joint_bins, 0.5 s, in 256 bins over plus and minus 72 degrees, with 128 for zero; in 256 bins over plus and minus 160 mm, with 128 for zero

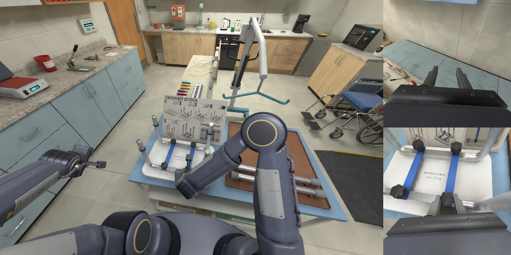R joints -32 57 26 123 69 -58 133, 368 94 77, 63 14 -76, 22 -98 0, 31. L joints 7 -21 -37 130 115 -22 -89, 271 518 220, 45 45 -77, -88 7 -47, 45. Torso joints 511. Base. Camera 51 16 727, 69 12 -71, 18 -98 0

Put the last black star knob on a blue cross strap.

128 129 128 128 127 128 129 109 128 128 128 128 128 128 128 105 128 128 128 128
